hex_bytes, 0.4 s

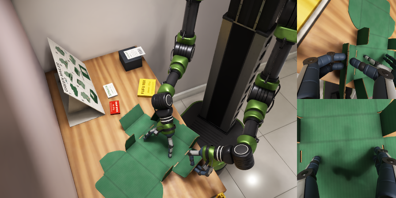R 31 1139 610, -31 90 -30, -75 -4 66, 126, tips 0 -75 145, 12 74 147, -12 73 147. L 180 1070 467, -48 88 -4, -70 -35 63, 10, tips 0 16 131, 12 -10 130, -12 -13 129. Base. Camera 1158, -1 79 62, 100 1 0

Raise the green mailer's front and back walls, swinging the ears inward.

80080080080080080013B800800800800800800800800800B6F8D69DD67194B741A328008B87F880071F80D800735811800800800
